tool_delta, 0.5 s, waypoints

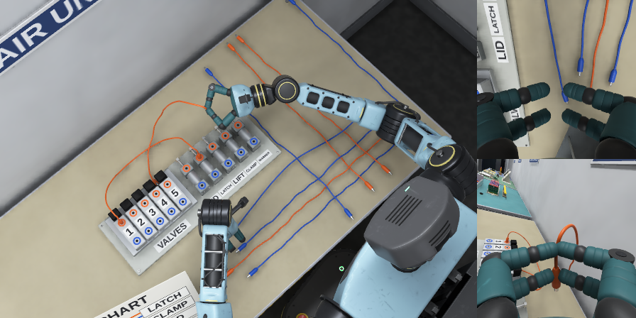R -156 1414 622, -97 5 -23, -23 -41 88, 0, tips 19 -5 107, 19 6 109, -19 9 107, -19 -10 107. L -111 1610 349, 1 100 1, 66 0 -75, 13, tips 19 15 109, 19 -15 109, -19 -15 109, -19 14 109. Base. Camera 1703, -4 94 33, 100 4 0

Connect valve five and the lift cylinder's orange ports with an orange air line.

R559498467536465529500t500511490i500482482m500484485r500517485 L500501500500500500501t500501500i500500500m500500499r500500500 B500500500
